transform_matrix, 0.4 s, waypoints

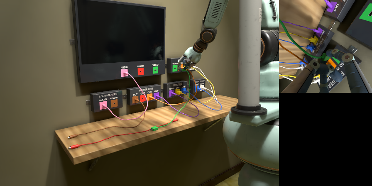R 492 -110 1040, 67 -1 -75, 75 -1 67, 23, tips 0 28 102, 15 1 146, -15 1 145. Base. Camera -368 763 1171, 81 -54 -22, -56 -83 -1
matrix: 0.017 0.746 0.665 0.492 1.000 -0.014 -0.010 -0.110 0.002 0.666 -0.746 1.040; gripper: 0.023; thumb: 0.000 0.028 0.102; index: 0.015 0.001 0.146; middle: -0.015 0.001 0.145
base: 0.000 0.000 0.000

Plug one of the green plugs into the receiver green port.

matrix: 0.002 0.744 0.669 0.506 1.000 -0.007 0.004 -0.109 0.008 0.669 -0.744 1.041; gripper: 0.008; thumb: 0.000 0.029 0.102; index: -0.004 -0.003 0.136; middle: 0.004 -0.003 0.136
